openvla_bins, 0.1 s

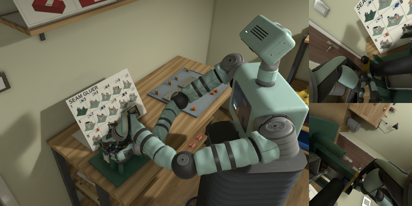R -195 213 1106, -80 -14 59, -57 50 -65, 9, tips 12 24 104, 13 55 104, 6 36 54. L -196 207 1104, 0 80 61, 99 8 -10, 8, tips 17 -25 104, 13 -54 105, 6 -36 54. Base. Camera 992, 0 -79 -61

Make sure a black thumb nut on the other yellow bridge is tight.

128 128 128 128 136 134 0 128 128 128 128 127 127 128 129 128 129 128 128 127 135 133 0 128 128 128 128 128 128 128 128 128 128 128 128
